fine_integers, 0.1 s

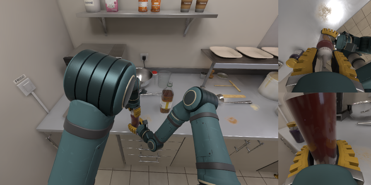R 534 51 63, 75 63 -17, 65 -76 1, 51. L 525 51 195, 0 -1 -100, -79 -61 0, 34. Camera 94 3 714, 76 3 -65, 4 -100 0
53381,5135,6254,-19892,-7366,-16747,5122,52457,5123,19523,28078,-13873,158,3440

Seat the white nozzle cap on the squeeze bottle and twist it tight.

53386,5102,6247,-19866,-7326,-16736,4068,52521,5400,19222,28105,-13876,23,2264
